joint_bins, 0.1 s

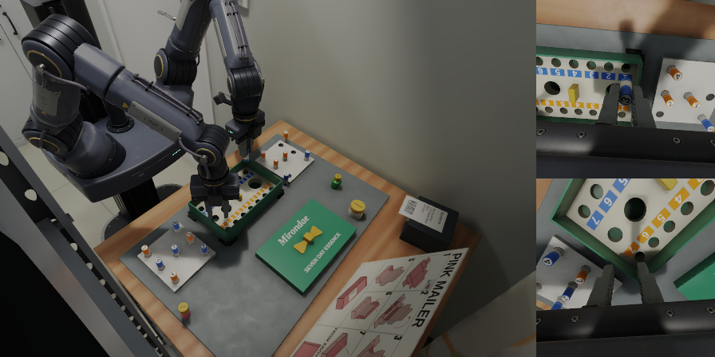R joints -31 45 -13 86 -15 57 74, 507 -60 99, 3 -5 -100, 70 71 -1, 29. L joints -15 26 1 106 -24 56 31, 427 136 128, 0 0 -100, 0 100 0, 15. Torso joints 475. Base. Camera 902 -371 784, -41 53 -75, 77 64 3

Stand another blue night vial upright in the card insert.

135 126 132 128 126 128 110 67 124 130 129 128 128 127 133 25 128 128 128 128
